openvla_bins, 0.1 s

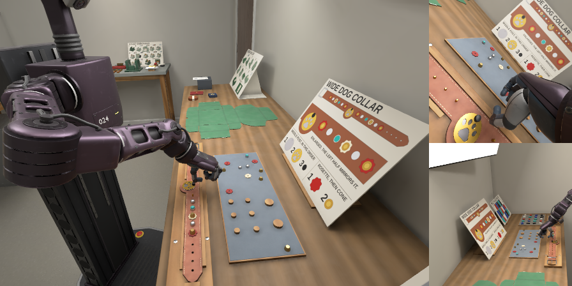R -23 114 666, 3 88 48, 97 -14 20, 13, tips 14 21 91, 14 57 92, 5 37 60, -9 34 53, -18 33 47. Camera 1339, -4 -88 -48

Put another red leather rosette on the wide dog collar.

140 130 127 128 130 128 42 128 128 128 128 128 128 128 128 128 128 128 128 128 128 129
